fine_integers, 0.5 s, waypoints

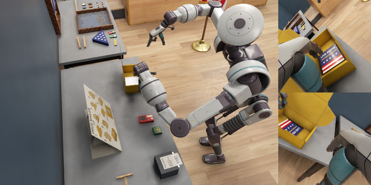R 611 -435 205, 0 1 -100, 99 17 0, 83, tips 21 -14 152, 22 124 154, 8 54 93. L 747 -41 139, 14 2 -99, -16 99 -1, 119, tips 22 21 147, 30 -138 149, 6 -138 150. Base. Camera 675 1175 1303, 4 -69 -72, -100 -3 -2
61097,-43543,20543,-20228,-24005,-102,8261,2114,-1386,15164,2189,12405,15449,835,5426,9294,74700,-4096,13898,-2481,29933,69,11900,2176,2127,14724,3028,-13768,14874,589,-13792,15002,0,0,0

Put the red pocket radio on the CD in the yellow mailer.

61091,-43529,20537,-20230,-24003,-57,8282,2113,-1383,15165,2175,12931,15240,807,5471,9366,69405,15494,12891,-2594,30023,191,11900,2168,2228,14726,3030,-13841,14805,593,-13831,15021,-3,-23,0
